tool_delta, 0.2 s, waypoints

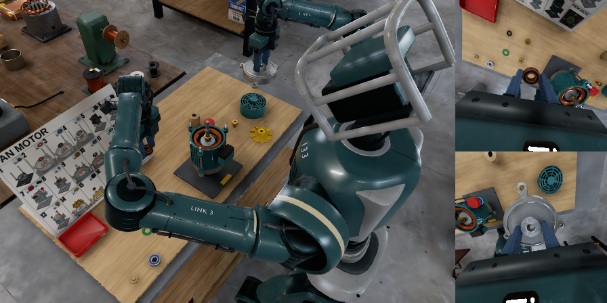R 126 649 937, -1 100 1, 59 0 81, 40. L -208 709 616, 0 100 0, 43 0 90, 34. Base. Camera 979, 2 76 65, 100 -3 0

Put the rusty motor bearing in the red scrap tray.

R500500499500500500460 L522458528500501495466 B500500500
